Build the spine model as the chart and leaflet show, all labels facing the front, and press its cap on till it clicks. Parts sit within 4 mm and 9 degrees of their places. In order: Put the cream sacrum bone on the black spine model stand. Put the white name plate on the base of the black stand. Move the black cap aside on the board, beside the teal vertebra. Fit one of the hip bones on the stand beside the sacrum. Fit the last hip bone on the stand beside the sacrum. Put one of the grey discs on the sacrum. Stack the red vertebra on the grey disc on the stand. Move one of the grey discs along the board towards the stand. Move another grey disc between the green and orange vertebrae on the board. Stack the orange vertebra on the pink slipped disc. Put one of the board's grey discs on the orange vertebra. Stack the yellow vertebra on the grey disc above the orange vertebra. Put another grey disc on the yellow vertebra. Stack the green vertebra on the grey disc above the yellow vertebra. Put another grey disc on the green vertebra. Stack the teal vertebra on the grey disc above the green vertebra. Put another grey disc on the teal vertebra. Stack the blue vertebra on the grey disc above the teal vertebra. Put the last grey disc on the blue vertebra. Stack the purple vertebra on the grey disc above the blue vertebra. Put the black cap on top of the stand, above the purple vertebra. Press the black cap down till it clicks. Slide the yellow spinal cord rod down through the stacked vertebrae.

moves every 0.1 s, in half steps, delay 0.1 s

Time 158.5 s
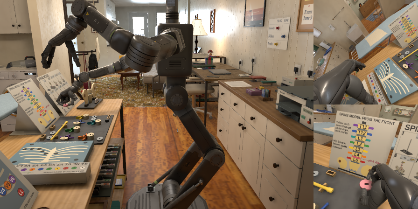C517 R355609644499588453400500502016t518525607i517567608m506545562r490542556l478542551e446553690 L407532500501600498600499503096t515512623i521394624m504394625r487393622l472396602e480521459

R500422602499514498500e561444606
R501422604497514499500e564440599
R501420604497514499500
R503420603499514498500
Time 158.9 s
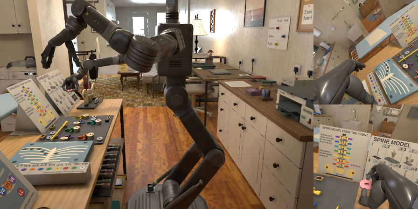C517 R357589668493588453401500514016t518525607i517567608m506545562r490543556l478542551e453544704 L407532500501600498600499503096t515512623i521394624m504394625r487393622l472396602e480521459

R501418604500516500500
R501422604500516500500
R503422603499514498500
R503420605499514498500
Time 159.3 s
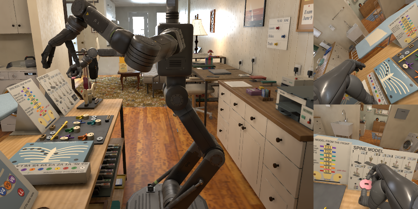C517 R359574686489588454403501524016t518525607i517567608m506545562r490543556l478542551e459536712 L407532500501600498600499503096t515512623i521394624m504394625r487393622l472396602e480521459

R501422607500514500500
R500428609500514500500
R502434615500514500500
R502444623500514500500e550458536
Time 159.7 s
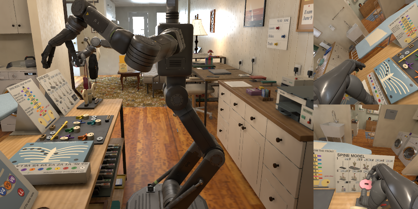C517 R360558709485588455406501534016t518525607i517567608m506545562r490543556l478542551e461529715 L407532500501600498600499503096t515512623i521394624m504394625r487393622l472396602e480521459

R502464618500514500500e542464532
R499488608500512500500
R497500587500508500500
R496504564501506502500
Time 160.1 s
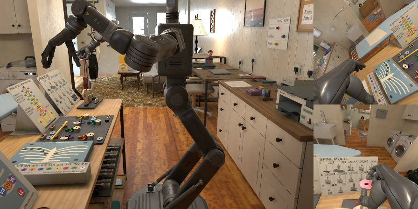C517 R362553730481588456409502541016t518525607i517567608m506545562r490543556l478542551e459525714 L407532500501600498600500503096t515512623i521394624m504394625r487393622l472396602e479521459

R494504543
R491504526
R489502515500502500500
hold
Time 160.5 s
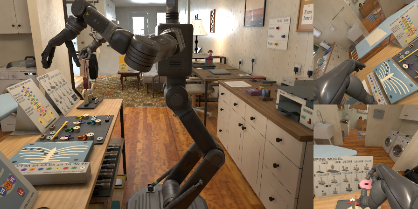C517 R363553735480588456410501543016t518525607i517567608m506545562r490543556l478542551e458524714 L407532500501600498600499503096t515512623i521394624m504394625r487393622l472396602e479521459

hold
R494502502
R500502493500498500500
R513502476503494501500
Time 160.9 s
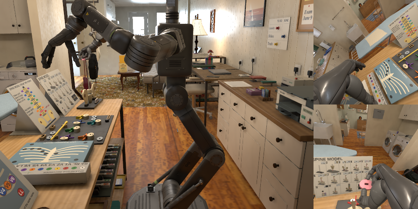C517 R364553733481588457409501542016t518525607i517567608m506545562r490543556l478542551e459524715 L407532500501600498600499503096t515512623i521394624m504394625r487393622l472396602e479521459

R524502461503492501500t498505498
R526500460502492499500
R517500471502494499500
R506502484500496500500
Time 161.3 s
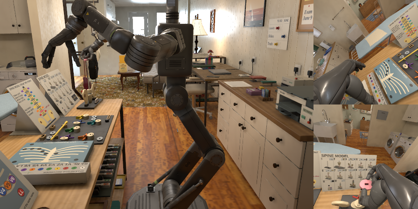C517 R370553726483589458407500538016t516526607i517567608m506545562r490543556l478542551e469525720 L407532500501600498600500503096t515512623i521394624m504394625r487393622l472396602e480521459

R497504495
R494508502
R493514505
R493522505
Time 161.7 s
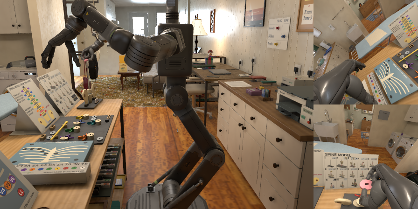C517 R370554724483589457407500537016t516526607i517567608m506545562r490543556l478542551e470526721 L407532500501600498600499503096t515512623i521394624m504394625r487393622l472396602e479521459

R493526505
R493524505
R492516506
hold
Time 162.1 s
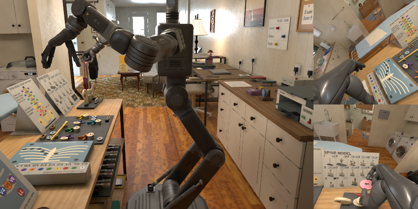C517 R370558724483589457407500537016t516526607i517567608m506545562r490543556l478542551e471527721 L407532500501600498600499503096t515512623i521394624m504394625r487393622l472396602e479521459

hold
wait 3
R495498506
hold
R493498505
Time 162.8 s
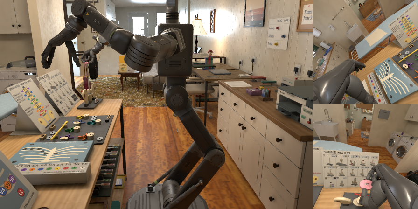C517 R370558724483589457407500537016t516526607i517567608m506545562r490543556l478542551e471527721 L407532500501600498600499504096t515512623i521394624m504394625r487393622l472396602e479521459

hold
hold
R495508503
R497518502
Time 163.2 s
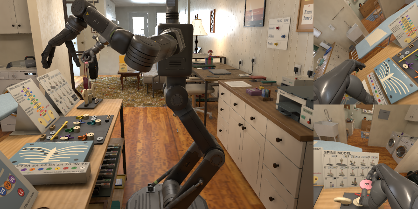C517 R371558724483589457407500537016t516526607i517567608m506545562r490543556l478542551e471527721 L407532500501600498600499503096t515512623i521394624m504394625r487393622l472396602e479521459

R497542502
R497568502
R495594503t501504498i502492496e551500521
R495610503e544504518
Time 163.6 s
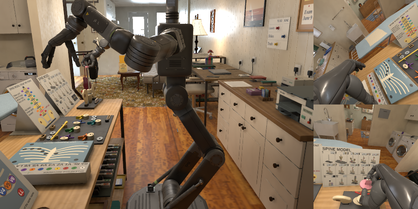C517 R371570724483589457407500537015t516526607i517567608m506545562r490543556l478542551e472530721 L407532500501600498600499504096t515512623i521394624m504394625r487393622l472396602e479521459

R495618503
R495620503
R495614503
R495606506
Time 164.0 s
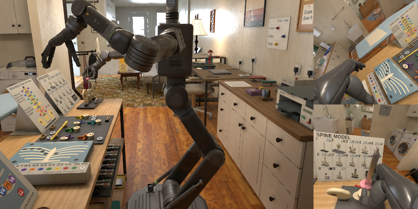C517 R371593724483589457407500537015t517526606i518567608m506545562r490543556l478542551e470538717 L407532500501600498600499503096t515512623i521394624m504394625r487393622l472396602e479521459

R495584506
R495562506
R495538506
R495522506
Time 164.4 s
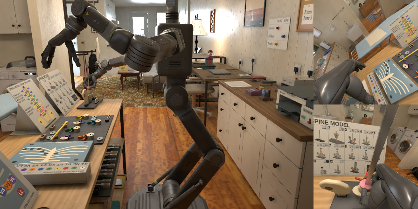C517 R371605724483589457407500537015t517526606i518567608m506545562r490543556l478542551e467545714 L407532500501600498600499503096t515512623i521394624m504394625r487393622l472396602e480521459

R495514506
hold
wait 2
R495512506
R495514506
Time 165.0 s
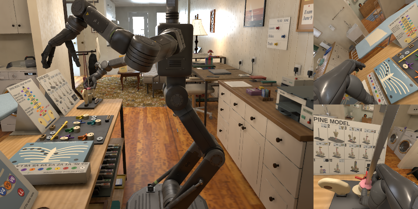C517 R371606724483589457407500537015t517526606i518567608m506545562r490543556l478542551e467545713 L407532500501600498600499504096t515512623i521394624m504394625r487393622l472396602e480521459

hold
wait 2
Rt500502500i500495499
Rt500499500i500499500
R495508506i500501500
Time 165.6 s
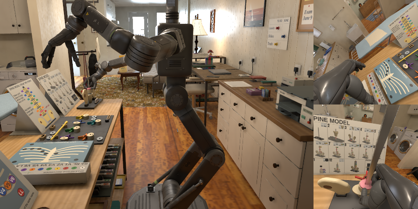C517 R371607724483589457407500537016t517526606i518568608m506545562r490543556l478542551e467545713 L407532500501600498600499503096t515512623i521394624m504394625r487393622l472396602e479521459

Rt500498500i500502500
Rt500497500i500502500
Ri500502500
Rt499494500i499507499m500499504r500500503l501498502
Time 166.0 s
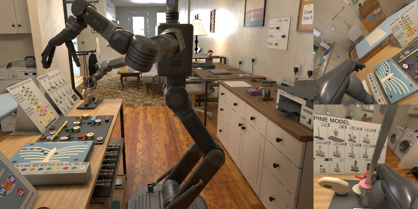C517 R371607724483589457407500537020t517523606i518571608m506545562r490543556l478542551e467545713 L407532500501600498600499503096t515512623i521394624m504394625r487393622l472396602e479521459

Ri499507499m500498507r500499504l500499503
Ri499504500m500499509r500498507l501498506
Rm500499507l500499504
R493504507m500500505r500500504
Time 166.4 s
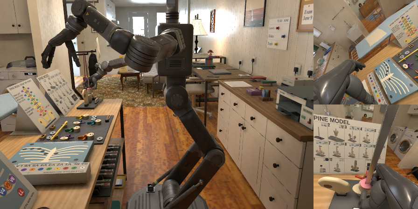C517 R371607724483589457407500537027t516518606i517576608m506543572r490541563l478540557e467545713 L407532500501600498600499503096t515512623i521394624m504394625r487393622l472396602e479521459

R493500507r500500502l500500502
R493494507r500500502
R492486506
R493482507r500500502l501500501
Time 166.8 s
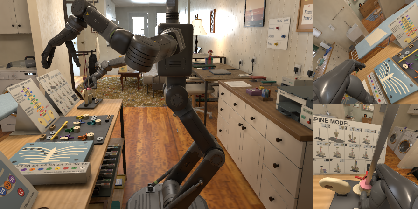C517 R371604724483589457407500537027t516518606i517576608m506543574r490541565l478540558e468544714 L407532500501600498600499503096t515512623i521394624m504394625r487393622l472396602e479521459

R492484506m500500501
R490490507l500500501
Rl500499501
hold
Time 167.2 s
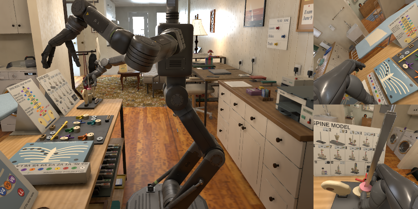C517 R371601724483589457407500537027t516518606i517576608m506543574r490541566l478539559e468542715 L407532500501600498600499503096t515512623i521394624m504394625r487393622l472396602e479521459

R493506507
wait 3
R495506506
hold
hold
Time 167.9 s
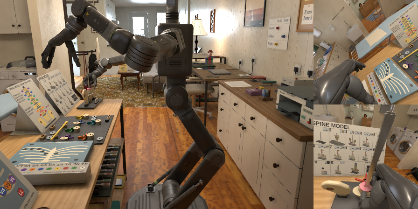C517 R371601724483589457407500537027t516518606i517576608m506543574r490541566l479539560e469542715 L407532500501600498600499503096t515512623i521394624m504394625r487393622l472396602e479521459

hold
Rt500500501i499501502
Rt501496508i498507510
Rt502486516i498518516
Rt499476515i499523513
Rt498476509i501518506
Rt500484502
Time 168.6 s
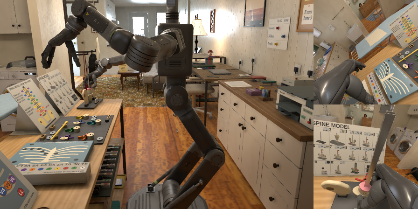C517 R371601724483589457407500537061t516496624i514601624m506543574r490541566l479539560e469542715 L407532500501600498600499503096t515512623i521394624m504394625r487393622l472396602e479521459

Rt499492499i501505499
hold
hold
hold
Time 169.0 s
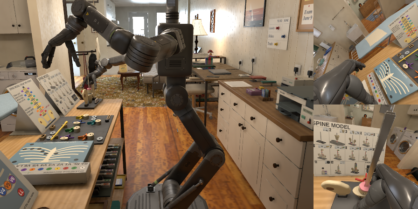C517 R371601724483589457407500537072t515488623i515606623m506543574r490541566l479539560e469542715 L407532500501600498600499503096t515512623i521394624m504394625r487393622l472396602e479521459

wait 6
R492498506
R492486506
R495466506
R496446508t500508502i500491502
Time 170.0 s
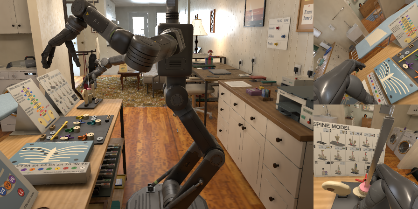C517 R371599724483589457407500537072t515488623i515606623m506543574r490541566l479539560e470541717 L407532500501600498600499503096t515512623i521394624m504394625r487393622l472396602e479521459

R497418514t500514502i500485502e559432547
R500394517500502500500t500516501i500483501e566424546
R503378515503516498500t500512500i500487500
R503372505507528495500t500509500i500488500
